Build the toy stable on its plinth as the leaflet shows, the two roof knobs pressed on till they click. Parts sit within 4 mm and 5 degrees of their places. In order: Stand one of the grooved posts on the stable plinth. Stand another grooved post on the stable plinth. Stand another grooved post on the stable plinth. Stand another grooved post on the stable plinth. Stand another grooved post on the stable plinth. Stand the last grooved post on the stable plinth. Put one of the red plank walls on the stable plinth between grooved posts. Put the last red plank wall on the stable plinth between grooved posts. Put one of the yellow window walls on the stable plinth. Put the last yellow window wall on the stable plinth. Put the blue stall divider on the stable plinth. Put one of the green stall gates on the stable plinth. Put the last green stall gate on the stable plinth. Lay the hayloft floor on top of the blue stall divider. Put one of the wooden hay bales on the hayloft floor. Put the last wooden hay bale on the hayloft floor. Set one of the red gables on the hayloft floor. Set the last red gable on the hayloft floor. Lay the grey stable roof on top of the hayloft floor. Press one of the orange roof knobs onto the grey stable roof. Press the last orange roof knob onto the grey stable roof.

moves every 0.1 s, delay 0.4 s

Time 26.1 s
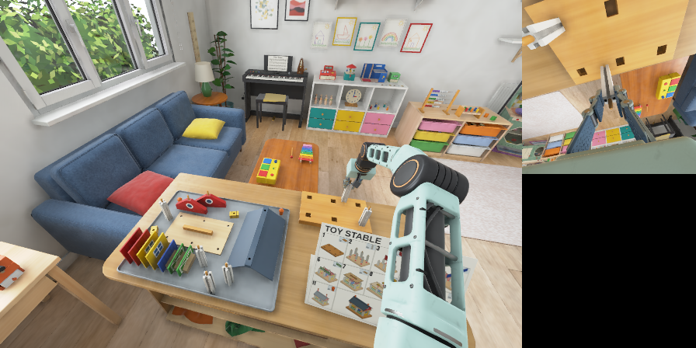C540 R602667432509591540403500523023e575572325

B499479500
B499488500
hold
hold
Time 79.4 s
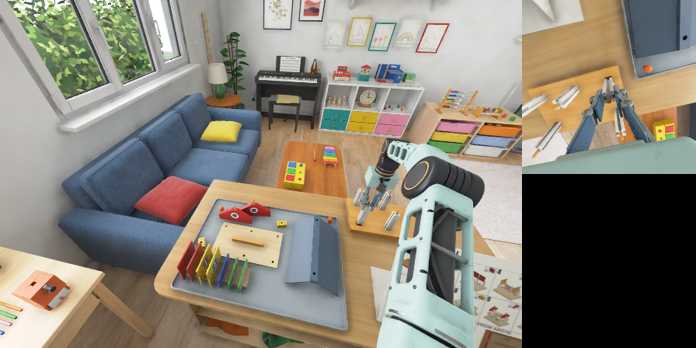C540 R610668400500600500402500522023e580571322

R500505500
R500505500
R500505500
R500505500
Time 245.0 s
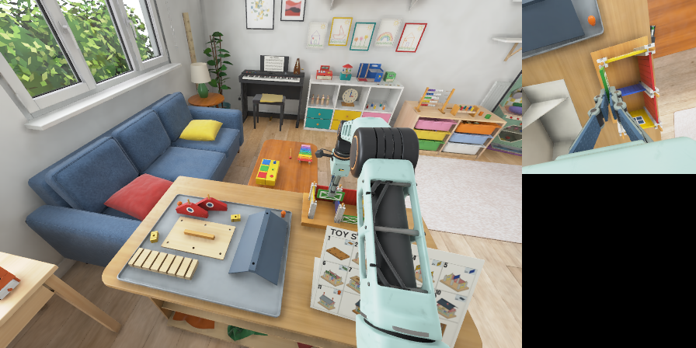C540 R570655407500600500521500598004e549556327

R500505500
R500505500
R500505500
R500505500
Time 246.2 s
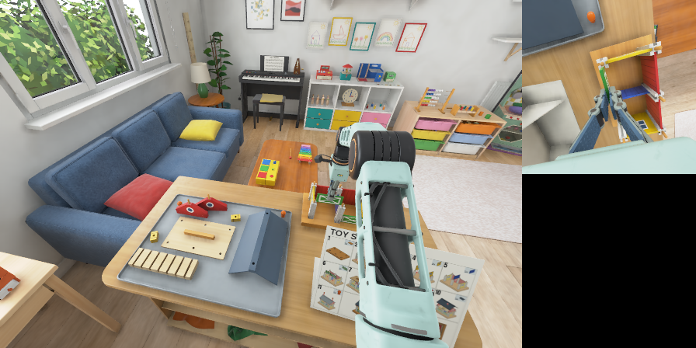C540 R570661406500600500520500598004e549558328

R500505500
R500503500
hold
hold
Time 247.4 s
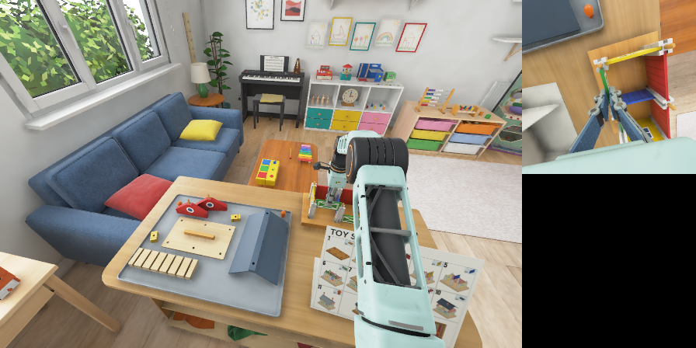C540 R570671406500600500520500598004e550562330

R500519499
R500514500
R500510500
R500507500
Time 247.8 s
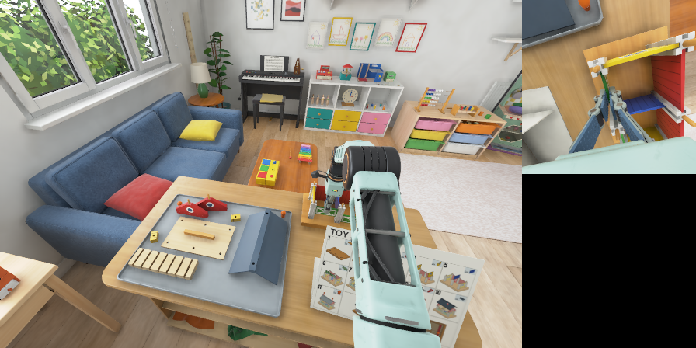C540 R570681407500600500520500598004e550568332

hold
hold
hold
R500500500500500500511
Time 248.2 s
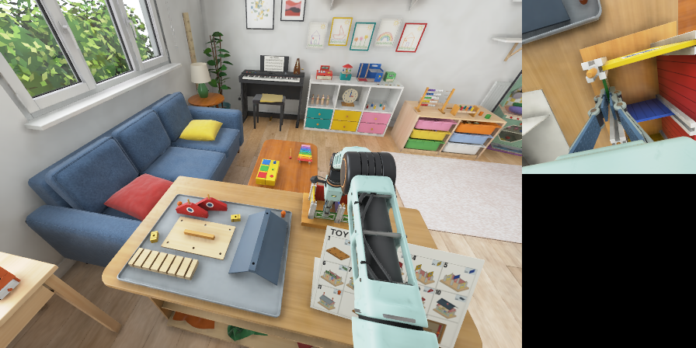C540 R571687407500600500520500598004e550573334

hold
hold
hold
R500496500
R500489500
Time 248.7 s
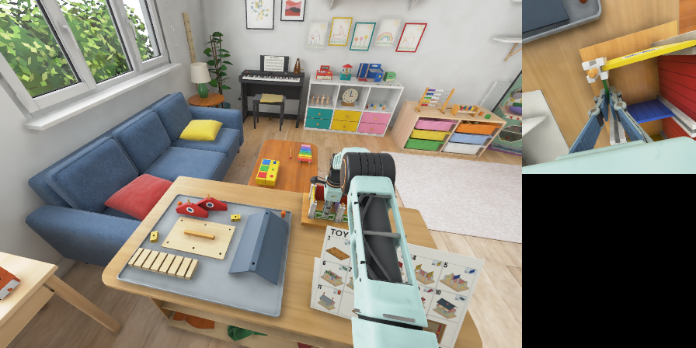C540 R571688407500600500520500598006e550573334

R500476500
R500462500
R497453500e500473490
R493451499
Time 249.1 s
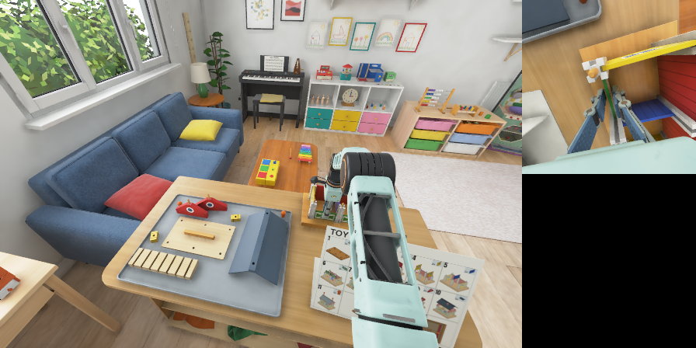C540 R571687407500600500520500598017e550573333

R484457498499500500519
R469466496
R457477494
R449489492
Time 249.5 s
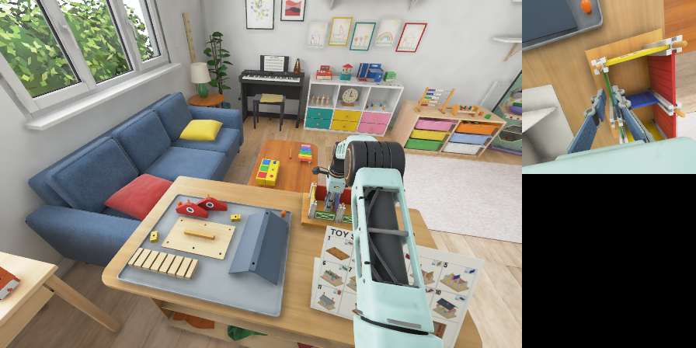C540 R570672407500600501520499598017e550563330

R447499492
R446505493
R447507493500501500500
R446508492
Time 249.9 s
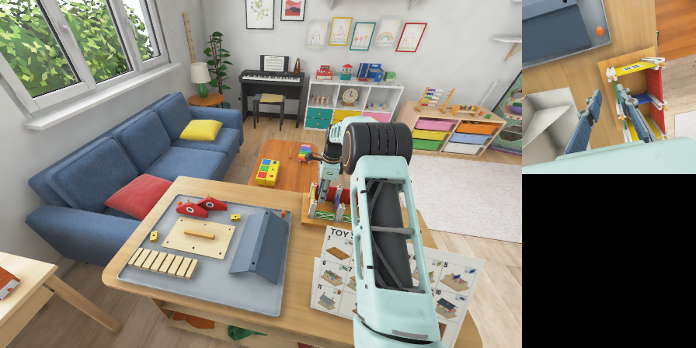C540 R558657405500600501520499598036e543552326

R446508492
R445509492
R446509492
R447509492
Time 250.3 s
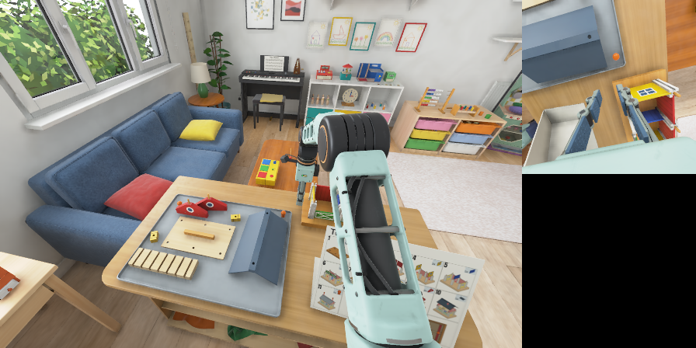C540 R534658402500600500520500598036e531548323

R446508492
R445508492
R446509493
R447509493
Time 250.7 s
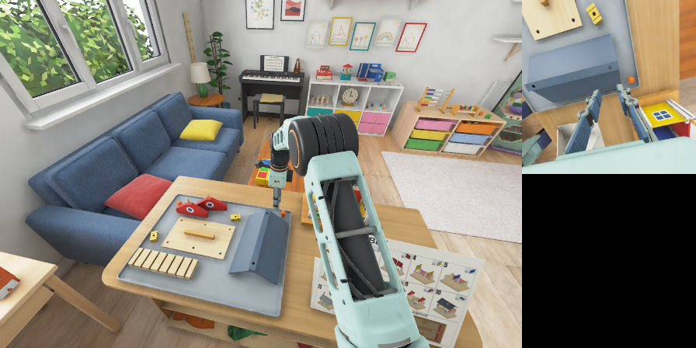C540 R510662398500600500521500598036e519549322

R447508493500501500500
R445508492
R446509492
R446509492
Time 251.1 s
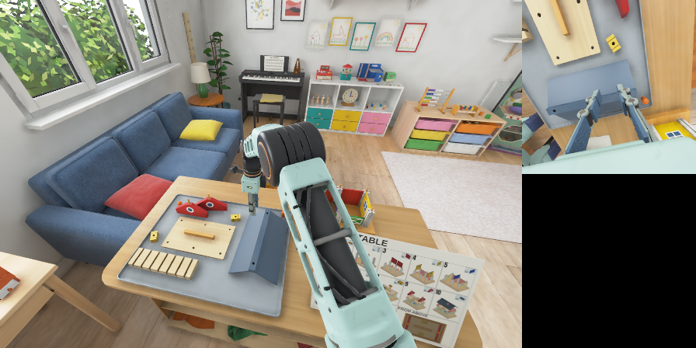C540 R486665395500600500521500598036e507553321

R446510493
R446511492
R450516493
R455523494
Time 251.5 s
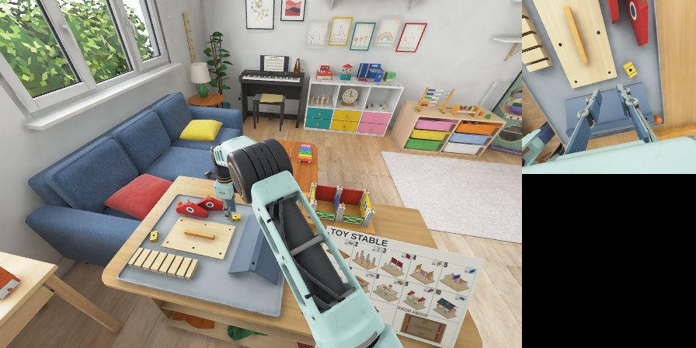C540 R463669391501600500522500598036e494561320

R465529495
R478531497
R490526499
R497519500
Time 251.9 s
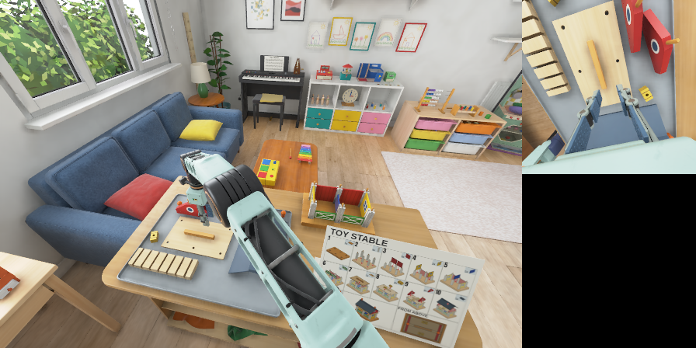C540 R440674388501600500522500598036e483575318

R499510501
hold
hold
hold
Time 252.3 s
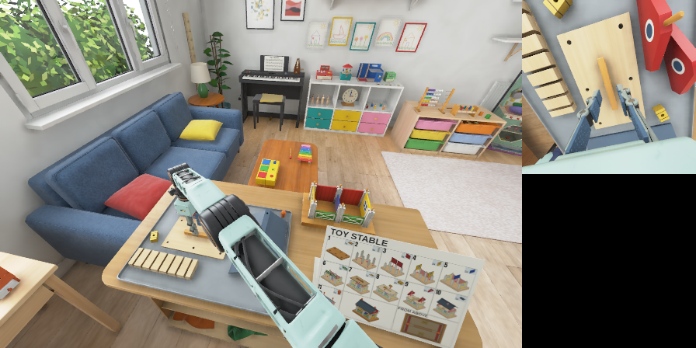C540 R429686386501600500522500598036e479594318

R499504500
R498508500
R498512500
R499513500
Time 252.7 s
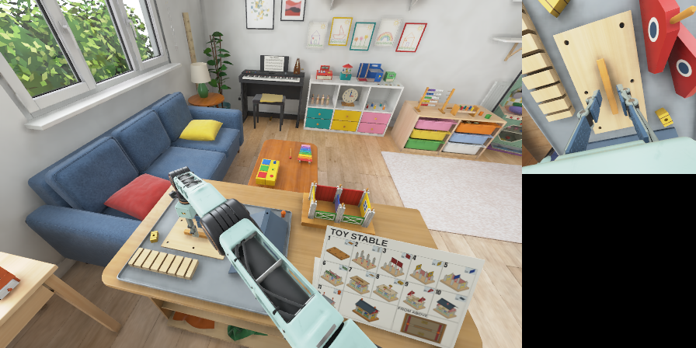C540 R429689387500600500522500598036e479596318

R500512500
R500507501
R500503500
R500501500
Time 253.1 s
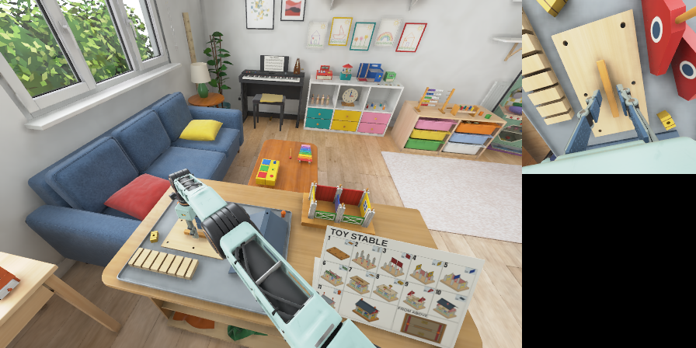C540 R428693387500600500522500598036e479602318

hold
hold
R500500500500500500472
hold
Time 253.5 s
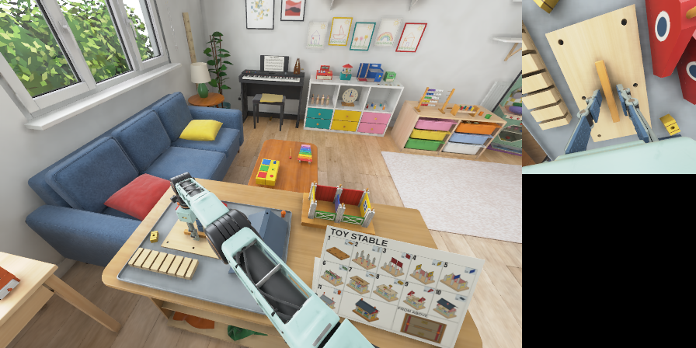C540 R428695387500600500522500598036e479604318

hold
hold
hold
hold
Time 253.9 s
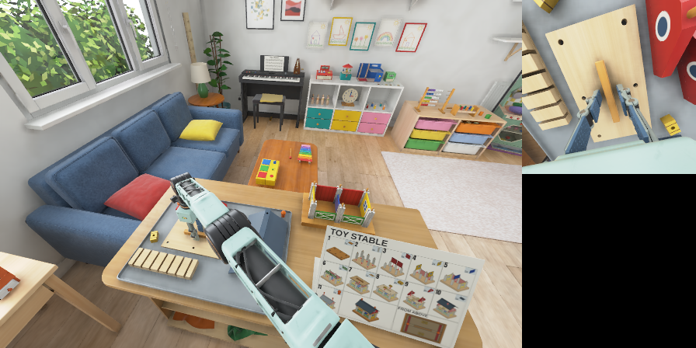C540 R428695387500600500522500598036e479605318

hold
hold
R500493500
R500484500
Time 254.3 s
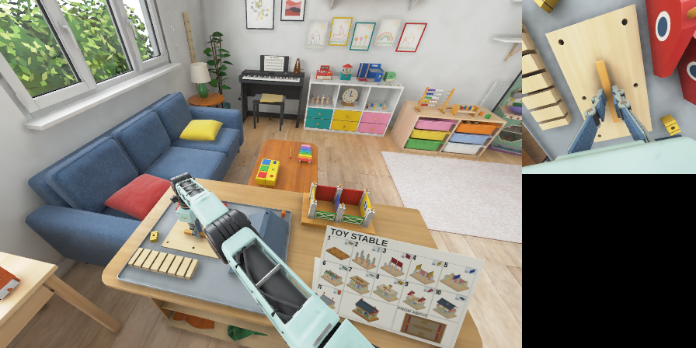C540 R428695387500600500522500598015e479605318

R499467500
R501455500
R505449501
R511451501
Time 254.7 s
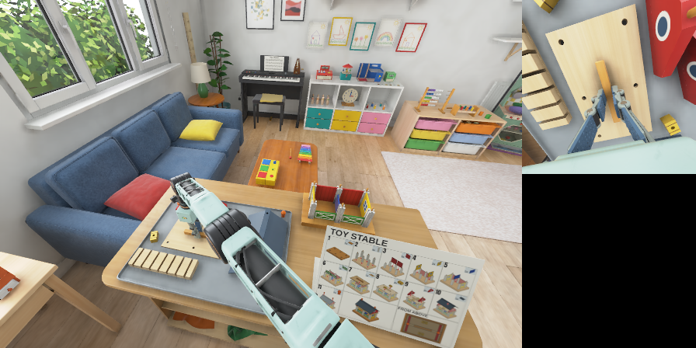C540 R428695386500600500522500598015e479603318

R521456503
R532463504
R542471505e524455501
R548478506e527461502
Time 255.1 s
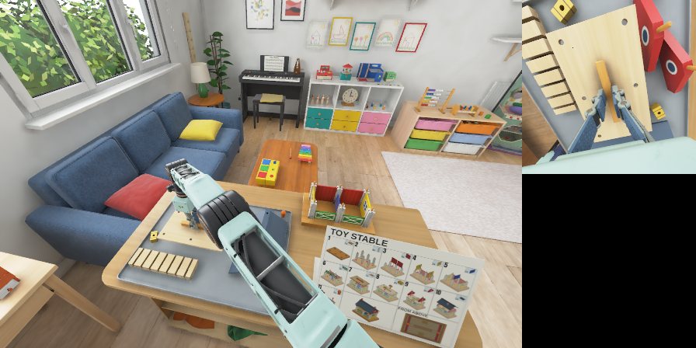C540 R429678387500600500522500598015e479586318

R551485506
R552489506
R552491506
R553492507
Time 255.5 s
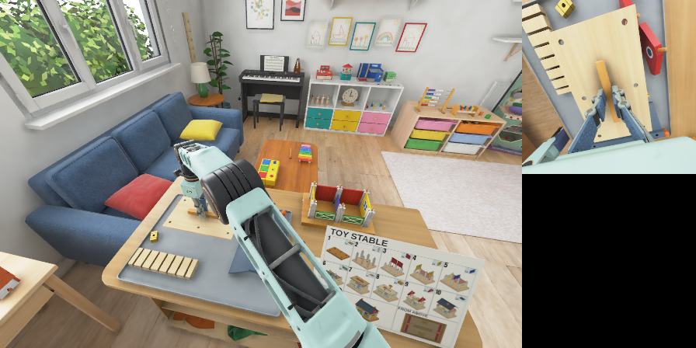C540 R442662388500600500522500598015e486566317

R553493507
R554493506
R554493506
R553492507
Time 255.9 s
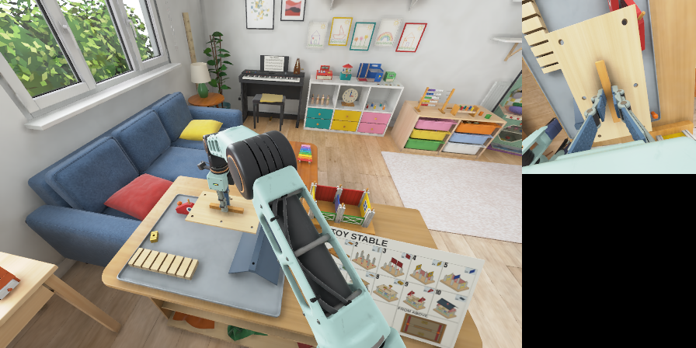C540 R465657391500600500522500598015e498553317

R552492507
R553493507
R553493506500500500500
R553493506
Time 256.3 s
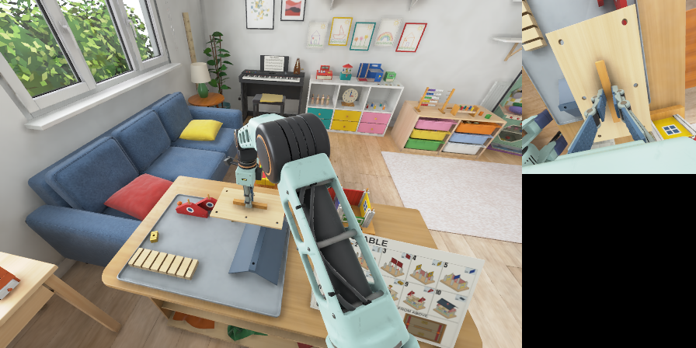C540 R488654394500600500522500598015e509546318

R553493507
R552493507
R552493507
R553494506
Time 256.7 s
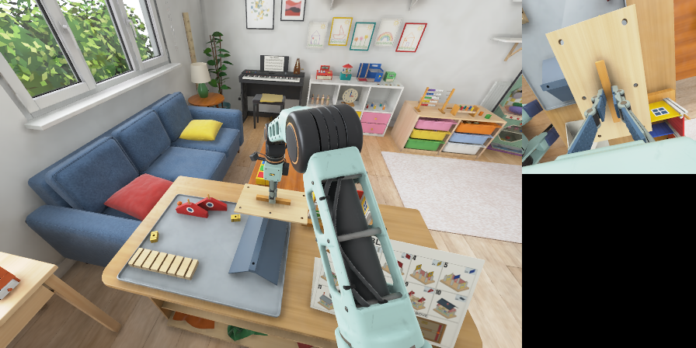C540 R511651397500600500521500598015e520543318

R553494507
R554493507
R553493507
R552495506
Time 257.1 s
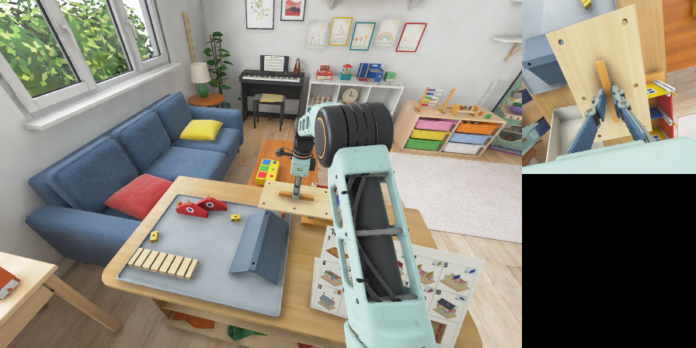C540 R535649400500600500521500598015e531543320

R550502506
R544509506
R530518504
R516522502
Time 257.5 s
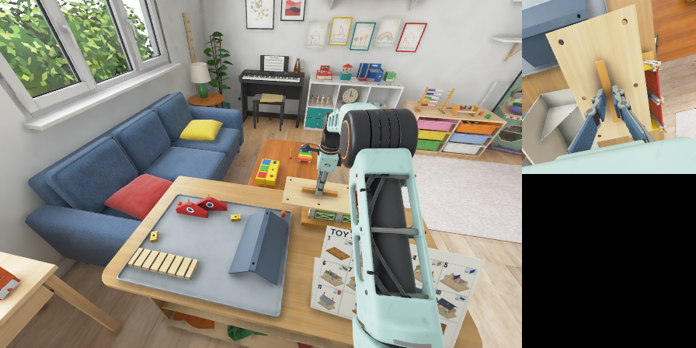C540 R558646403500600500521500598015e542546322

R505519500
R500512500500499500500
R499505500
R500500500500500500500
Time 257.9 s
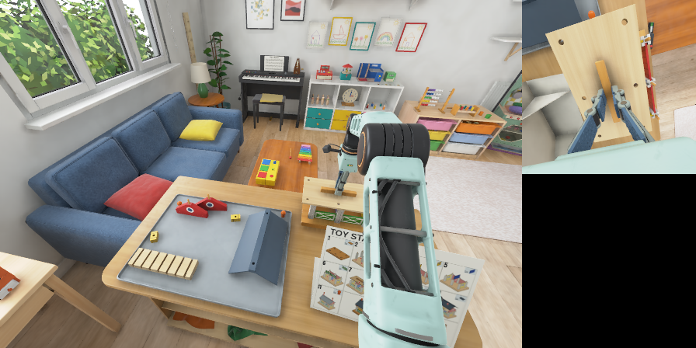C540 R577650405500600500521500598015e551554325

hold
hold
hold
R502499504
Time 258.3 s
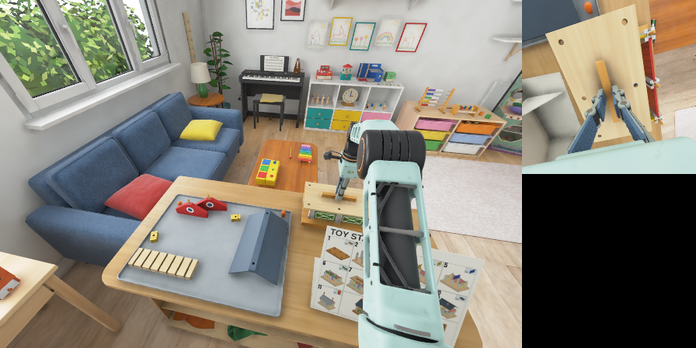C540 R578656405500600500521500598015e552557327

R506500509
R512501516501500500500
R516501522
R516501523501500499500
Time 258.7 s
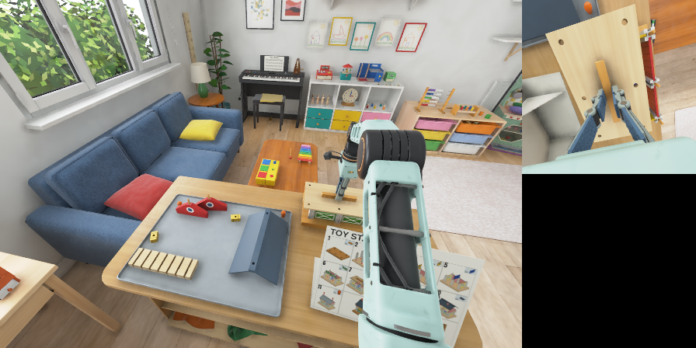C540 R579656406500600500521500598015e553557327

R513502520
R509502514502500499500
R506502509
hold
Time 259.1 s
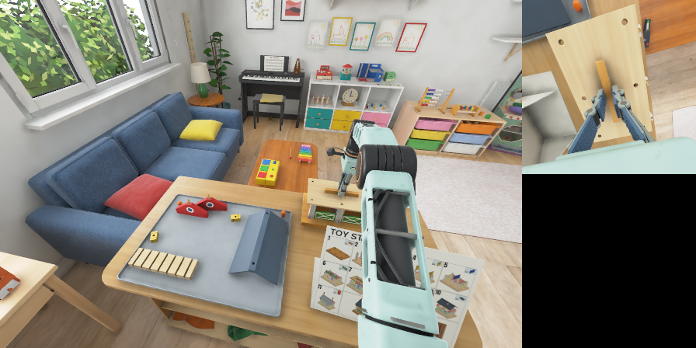C540 R584656413500600500521500598015e556566330

hold
hold
hold
hold
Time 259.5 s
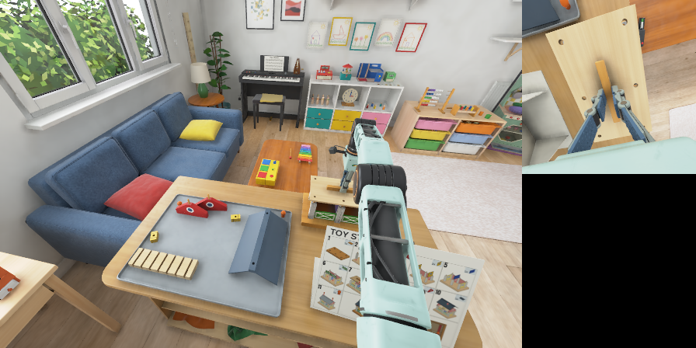C540 R587658418501600502521498598015e559581333

R501500500
R502502500
R502504499
R500504499
R500503500
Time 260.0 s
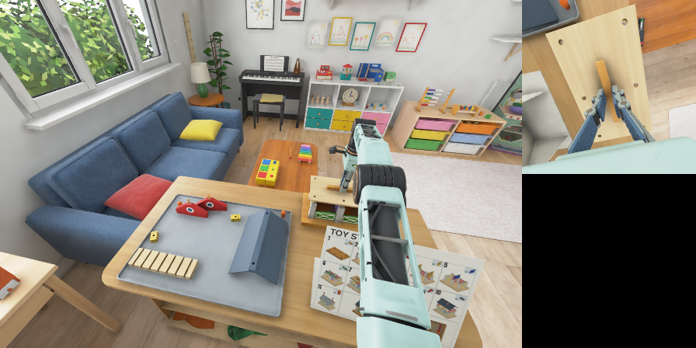C540 R587658418501600502521498598015e559581333

R499504500
R500505500
R500504500
R500503500
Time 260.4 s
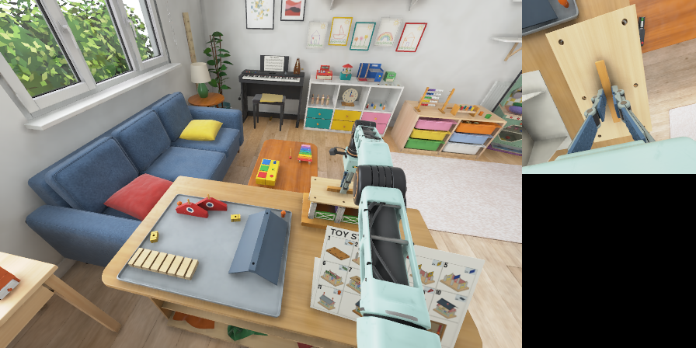C540 R588660418501600502521498598015e560582334

R500503500
R500504500
R500504499
R500504500
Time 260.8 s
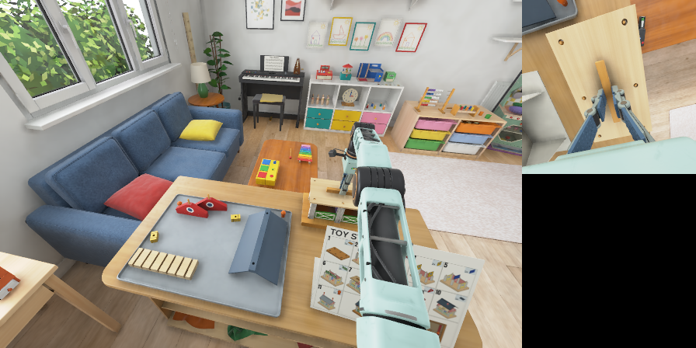C540 R588662418501600502521498598015e560583334

R500503500
hold
hold
hold
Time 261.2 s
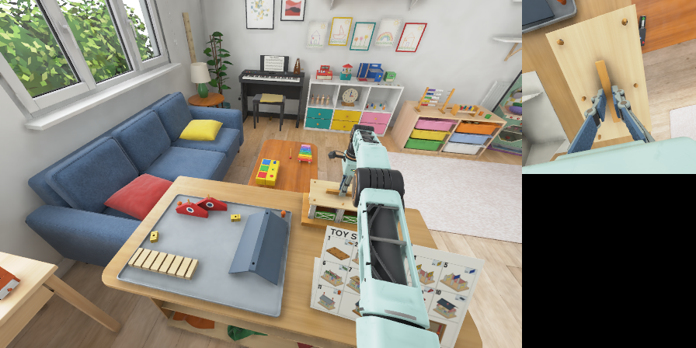C540 R588664418501600502521498598015e560584334

R500502501501500500512
hold
hold
hold
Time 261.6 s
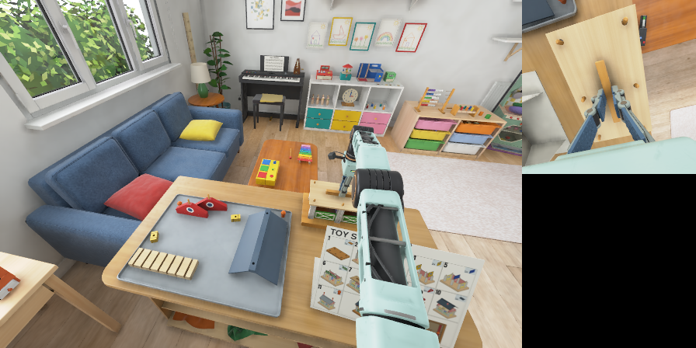C540 R588664418501600501521498598015e560584334

R500495500500499500500
R499489500
R492482500500497500500
R481476499500492500500
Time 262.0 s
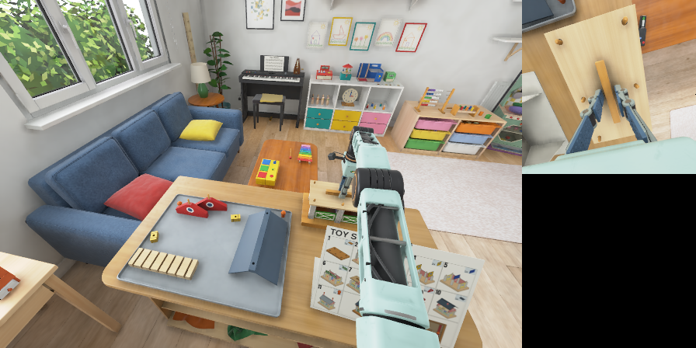C540 R588665418501600502521498598027e560584334

R471479497500487499533
R465488496500484498500
R461497497500483497500
R460502497499483495500
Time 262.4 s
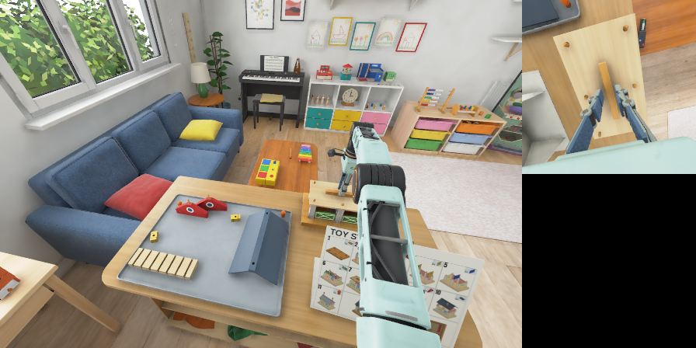C540 R585659418501600502517498599027e559581334

R460505497500482495500
R461506497500482495500
R461506496501483495500
R460506497501483495500
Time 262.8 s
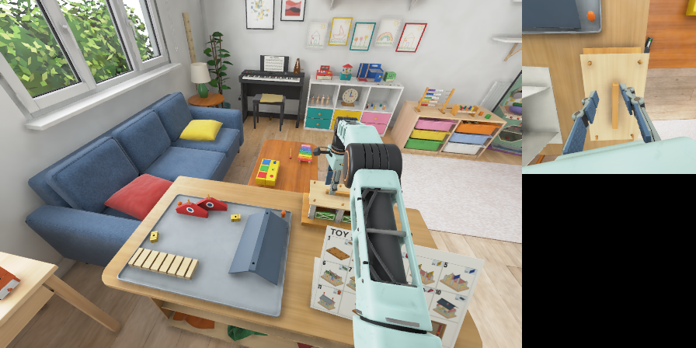C540 R570655417504600503493497600057e550566332

R461506497501482495500
R461507497502482496500e481489494
R461507497502483496500e481491494
R461505497503483496500e479492494
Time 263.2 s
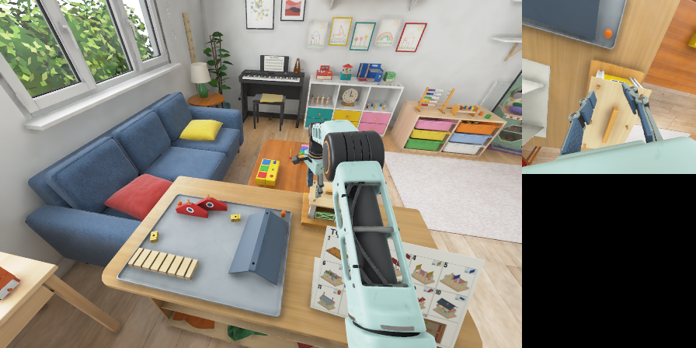C540 R552658415511599506466498594060e538559330

R459506497503482496500e478492493
R461506497503482496500e479494494
R460507497503482496500e480495493
R460507497504482496500
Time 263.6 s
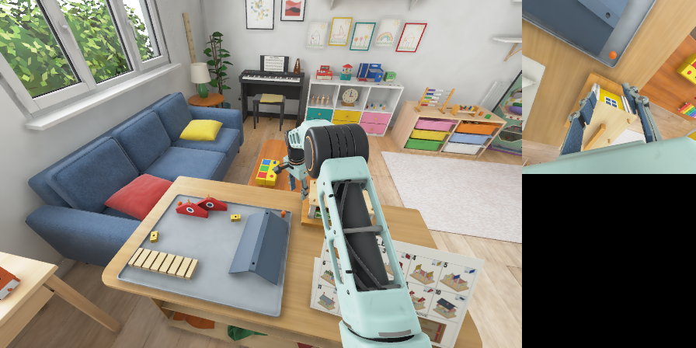C540 R535661414516598513442499582060e528555327

R459506497504483497500
R460506497504483498500
R460507498503482498500
R459507497502482499500
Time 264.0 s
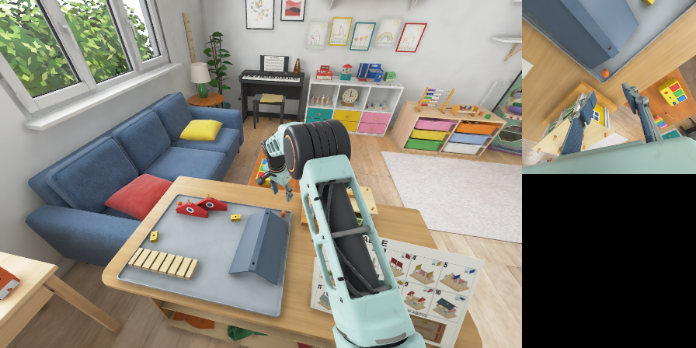C540 R517664413517596522422500563060e519552324

R458507497500482500500
R459507497500482501500
R459509497500481501500
R459513496500481500500
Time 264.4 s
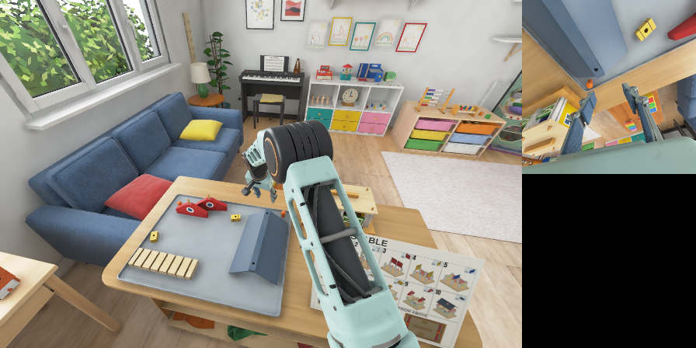C540 R499667412514594531408500540060e511551321

R460520497500483500500
R462527497500484501500
R471532498500487501500
R484531499500493501500
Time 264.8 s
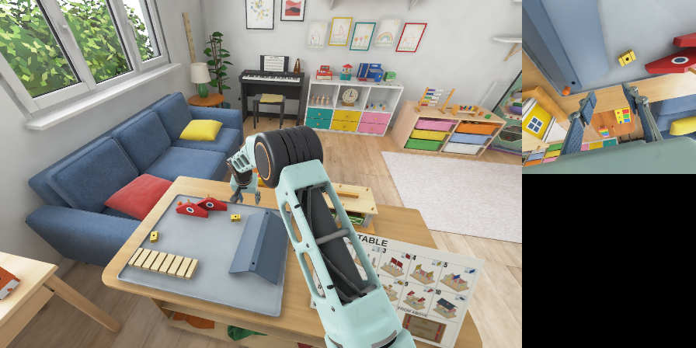C540 R481670411505594534401500512060e507553322

R493526499500497501500
R498517499
R500510500501499500500
R500504500
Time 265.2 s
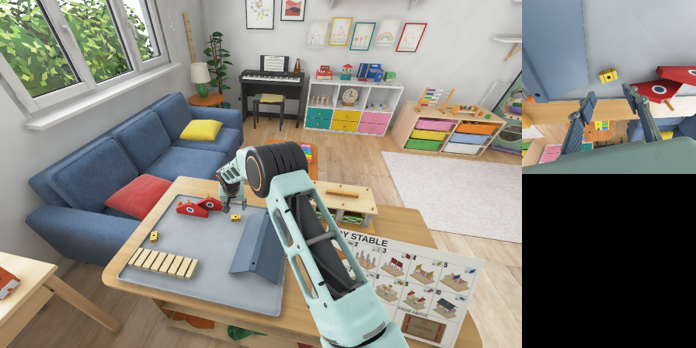C540 R467684410497594534400500491060e502565326

R500501500500500500500
hold
hold
hold
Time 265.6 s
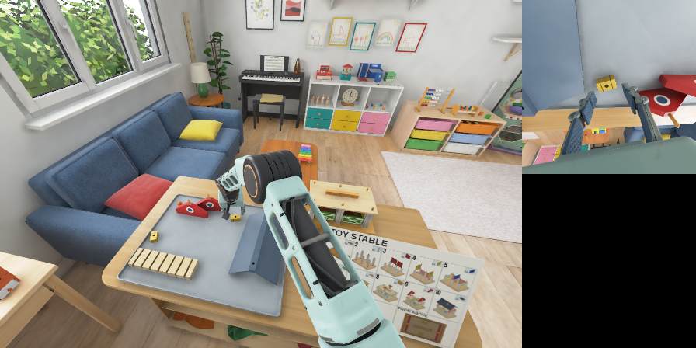C540 R466689410497594534401500489060e501568326

R501504500
R502509500
R502514500
R501515501
R501513500
R501509500
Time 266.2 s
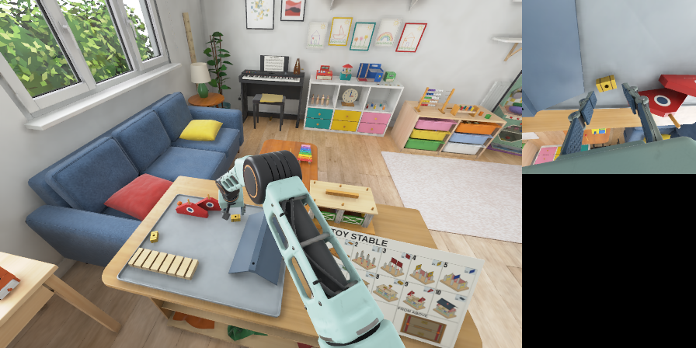C540 R466690410497594534401500489060e501569327

R500504500
hold
hold
R500500500500500500474
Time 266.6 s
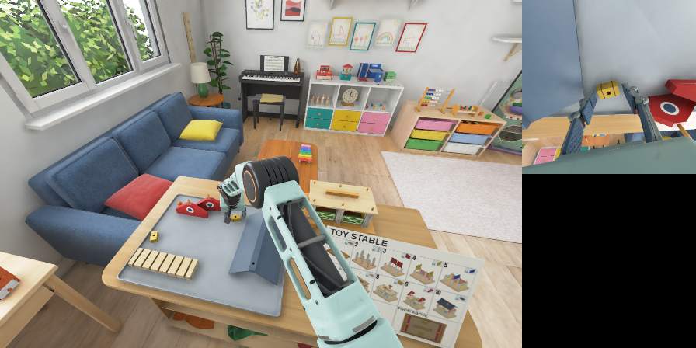C540 R467696410497594534401500489060e501573328

hold
hold
hold
hold
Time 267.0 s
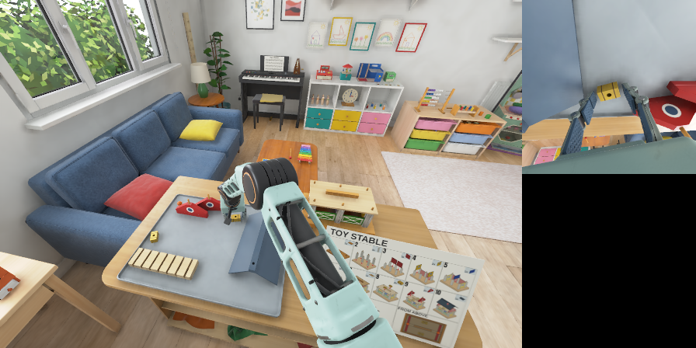C540 R467697410497594534401500489060e500574328

hold
hold
hold
R500493500
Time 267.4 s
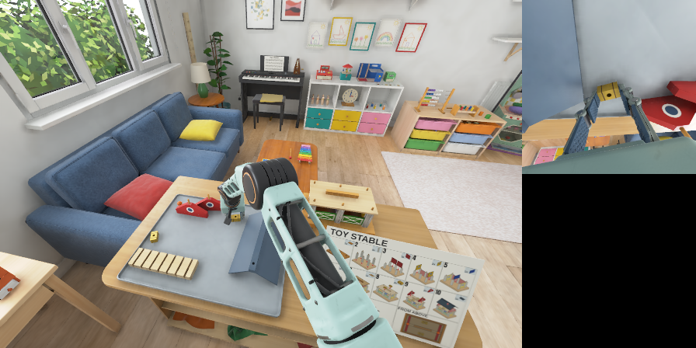C540 R467697410497594534401500489043e500574328

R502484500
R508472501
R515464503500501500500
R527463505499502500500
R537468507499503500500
